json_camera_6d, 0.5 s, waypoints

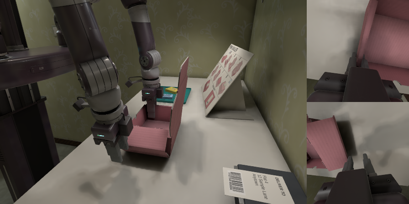R -88 130 496, 8 81 58, -26 58 -77, 32. L -5 48 781, 3 92 40, -27 39 -88, 14. Base. Camera 365, -3 -93 -37
{"right": {"position": [-0.088, 0.130, 0.496], "rotation": [0.961, 0.088, -0.264, -0.265, 0.579, -0.771], "gripper": 0.032}, "left": {"position": [-0.005, 0.048, 0.781], "rotation": [0.961, 0.078, -0.264, -0.273, 0.389, -0.880], "gripper": 0.014}, "base": [0.000, 0.000, 0.000]}

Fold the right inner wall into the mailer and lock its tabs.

{"right": {"position": [-0.089, 0.130, 0.497], "rotation": [0.961, 0.087, -0.264, -0.264, 0.579, -0.772], "gripper": 0.021}, "left": {"position": [-0.005, 0.049, 0.782], "rotation": [0.962, 0.078, -0.261, -0.270, 0.392, -0.879], "gripper": 0.009}, "base": [0.000, 0.000, 0.000]}
